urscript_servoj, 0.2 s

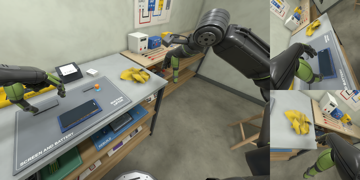R joints 95 59 -62 117 75 -97 54, 456 -243 945, 0 0 -100, 100 0 0, 96, tips 15 -12 123, 21 106 124, 4 106 125, -13 107 122, -28 104 102. L joints 130 73 -94 127 112 -72 13, 352 206 968, 3 -1 -100, -70 71 -3, 60, tips 15 -9 124, 24 -84 125, 7 -84 125, -10 -40 66, -21 -39 59. Torso joints 222. Base. Camera 102 -16 1198, 72 -14 -67, -19 -98 0
servoj([1.6526, 1.0253, -1.0880, 2.0458, 1.3154, -1.6880, 0.9369]) # right
rq_move(0) # right
set_thumb([0.015, -0.012, 0.123]) # right
set_index([0.021, 0.106, 0.124]) # right
set_middle([0.004, 0.106, 0.125]) # right
set_ring([-0.013, 0.107, 0.122]) # right
set_little([-0.028, 0.104, 0.102]) # right
servoj([2.2727, 1.2728, -1.6430, 2.2080, 1.9475, -1.2594, 0.2263]) # left
rq_move(96) # left
set_thumb([0.015, -0.009, 0.124]) # left
set_index([0.024, -0.084, 0.125]) # left
set_middle([0.007, -0.084, 0.125]) # left
set_ring([-0.010, -0.040, 0.066]) # left
set_little([-0.021, -0.039, 0.059]) # left
set_torso([0.222])
set_base([0.000, 0.000, 0.0000])

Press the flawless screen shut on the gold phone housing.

halt
